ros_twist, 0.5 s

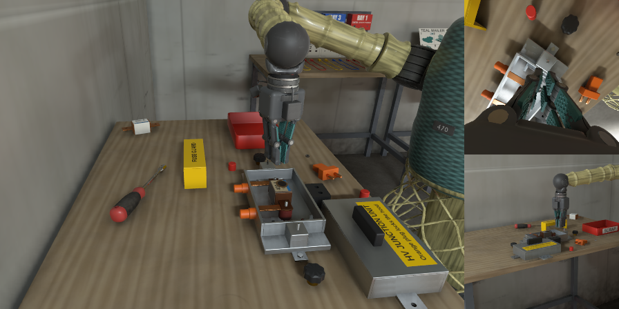R 731 -33 87, 1 0 -100, -100 2 -1, 9. Base. Camera 1116 522 409, -40 -80 -44, -90 43 2

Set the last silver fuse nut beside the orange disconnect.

twist: {linear: {x: -0.159, y: -0.128, z: -0.055}, angular: {x: 0.00, y: 0.01, z: -0.52}}
gripper: {position: 0.000}
cmd_vel: {linear: {x: 0.000, y: 0.000}, angular: {z: -0.002}}
